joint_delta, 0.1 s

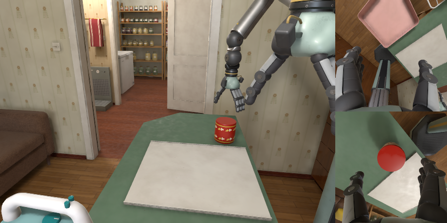R joints 54 137 -112 125 -36 -2 -19, 28 -572 203, 1 0 -100, -1 100 0, 126, tips 0 -75 145, 23 74 147, 0 74 147, -23 74 147. L joints 123 -10 -118 69 -70 42 -102, 553 -84 441, 0 0 -100, 0 -100 0, 126, tips 0 76 145, 23 -74 147, 0 -74 147, -23 -74 147. Torso joints 898. Base. Camera 932 54 564, -59 -73 -36, -78 63 0

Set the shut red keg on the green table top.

R487523532513481520504500t500500500i500500500m500500500r500500500 L499498499498500500500500 B500500500
